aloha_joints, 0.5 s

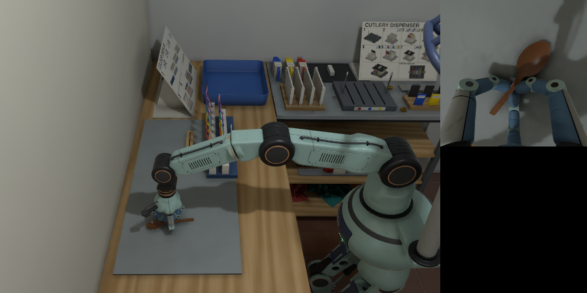R joints 0 69 40 3 66 75, 684 14 857, -1 5 -100, 25 -97 -5, 8, tips 0 -14 132, 9 6 131, -9 6 131. Torso joints 303. Base. Camera 523 910 1973, -1 -76 -65, -100 -1 2
[-0.004, 1.199, 0.689, 0.049, 1.159, 1.301, 0.06, 0.000, -0.014, 0.132, 0.009, 0.006, 0.131, -0.009, 0.006, 0.131, 0.303, 0.000, 0.000, 0.000]

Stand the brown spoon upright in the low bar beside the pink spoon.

[-0.004, 1.187, 0.695, 0.049, 1.165, 1.301, 0.00, 0.000, -0.009, 0.129, 0.006, 0.002, 0.129, -0.007, 0.002, 0.129, 0.303, 0.000, 0.000, 0.000]
